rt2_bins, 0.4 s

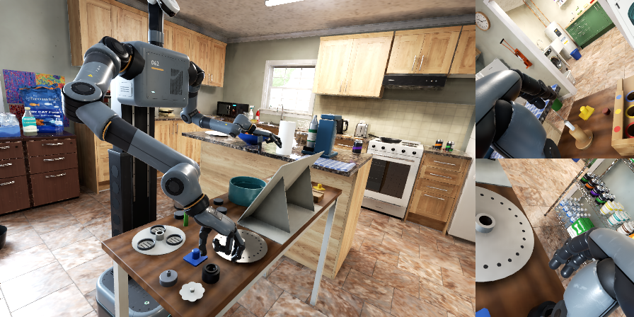R 653 -274 60, 2 0 -100, 87 50 1, 64, tips 17 7 124, 27 87 125, 6 87 125, -13 40 67. L 429 475 205, 36 24 -90, -82 -38 -43, 96, tips 17 13 122, 29 -106 123, 6 -107 125, -13 -40 67. Camera 955 -721 451, -51 83 -24, 84 54 9

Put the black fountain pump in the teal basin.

0 129 108 128 129 130 107 86 128 128 128 128 128 128 128 128 128 128 128 128 128 128 128 128 128 128 0 128 128 128 128 128 128 128 128 128 128 128 128
